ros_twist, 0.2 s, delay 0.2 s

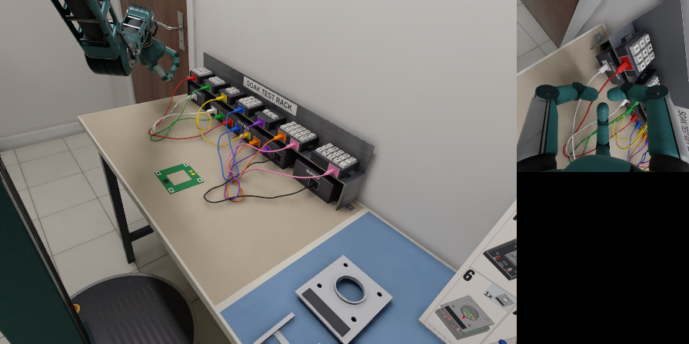R 469 412 131, 60 -1 -80, 38 -87 30, 17, tips 0 -17 137, 14 8 136, -15 8 136. Base. Camera -30 -603 554, 56 57 -60, 76 -64 9

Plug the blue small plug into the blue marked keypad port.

twist: {linear: {x: -0.221, y: 0.004, z: 0.010}, angular: {x: 0.00, y: 0.00, z: 0.00}}
gripper: {position: 0.017}
thumb: {thumb_x: 0.000, thumb_y: 0.000, thumb_z: 0.000}
index: {index_x: 0.000, index_y: 0.000, index_z: 0.000}
middle: {middle_x: 0.000, middle_y: 0.000, middle_z: 0.000}
cmd_vel: {linear: {x: 0.000, y: 0.000}, angular: {z: 0.00}}
